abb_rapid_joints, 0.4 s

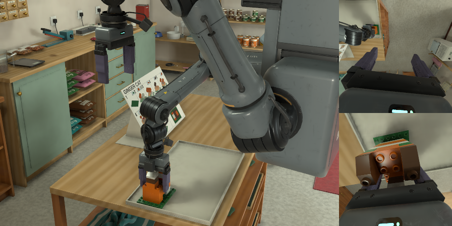R joints 91 1 -117 80 -64 5 71, 474 13 64, 0 0 -100, -99 -14 0, 78. L joints 161 23 -138 97 -80 60 140, 440 230 533, 0 0 -100, 0 100 0, 94. Torso joints 780. Base. Camera -202 997 831, 49 -78 -38, -85 -53 0
T_ROB_R: MoveAbsJ [90.7,1.5,-116.7,80.1,-63.8,5.1,71.5], vmax, fine, tool0;
T_ROB_R: g_MoveTo 78.3;
T_ROB_L: MoveAbsJ [161.4,23.4,-138.0,96.6,-80.1,59.9,139.7], vmax, fine, tool0;
T_ROB_L: g_MoveTo 94.0;
Set_torso [780.0];
Set_base [0.0,0.0,0.0];

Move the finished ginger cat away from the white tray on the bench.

T_ROB_R: g_MoveTo 53.2;
